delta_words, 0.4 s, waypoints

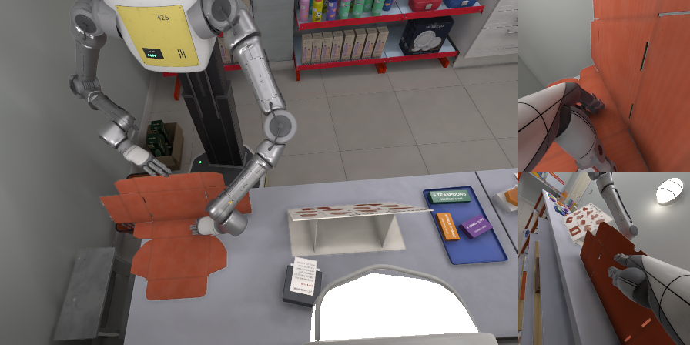R -482 963 605, 27 94 -21, 76 -34 -55, 40, tips 30 104 101, 29 156 104, 5 166 110, -20 156 106. L -270 1067 417, -6 96 29, 100 4 7, 104, tips 9 10 133, 25 -112 135, 6 -114 135, -11 -114 131. Base. Camera 1886, -6 85 52, 100 7 0

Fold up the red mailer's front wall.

R left 2 down 50 away 82 tipaway 0 close 1t500500500i500500500m500500500r500500500 L down 7 away 2 tipnear 9 tipright 2t500497501m500502500r500501500 B500500500
